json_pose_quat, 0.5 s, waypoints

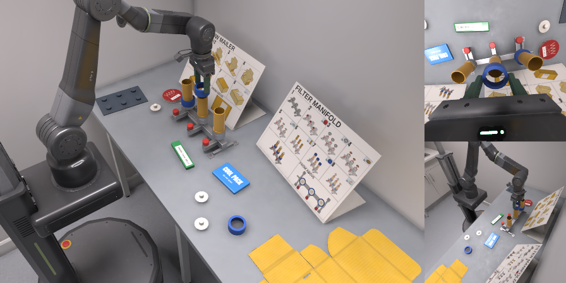R 593 1 235, 0 0 -100, 9 100 0, 58. Base. Camera -38 -951 1087, 41 57 -71, 82 -58 0
{"arm": {"position": [0.593, 0.001, 0.235], "rotation": [0.001, -0.045, -0.999, 0.001], "gripper": 0.058}, "base": [0.000, 0.000, 0.000]}

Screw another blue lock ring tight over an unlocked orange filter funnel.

{"arm": {"position": [0.593, 0.001, 0.168], "gripper": 0.055}}
